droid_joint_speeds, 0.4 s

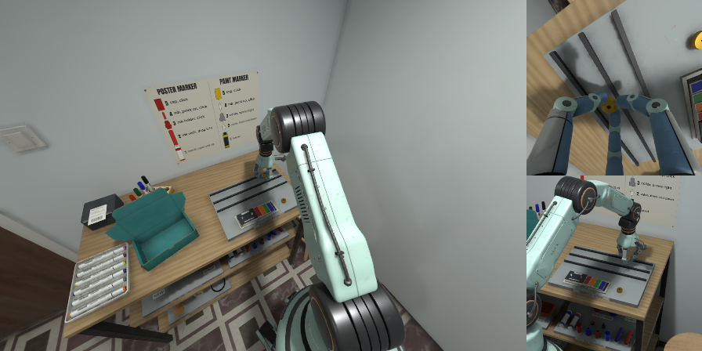R joints 25 44 79 5 50 -141, 529 -251 72, 1 0 -100, -40 92 0, 18, tips 0 -20 146, 9 6 142, -17 11 146. Torso joints 279. Base. Camera 36 158 713, 55 -45 -70, -63 -78 0

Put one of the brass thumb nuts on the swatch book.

[-0.24, -0.41, 0.75, -0.03, -0.34, -0.44, 0.98, 0.000, 0.000, 0.000, 0.000, 0.000, 0.000, 0.000, 0.000, 0.000, 0.000, 0.000, 0.000, 0.000]
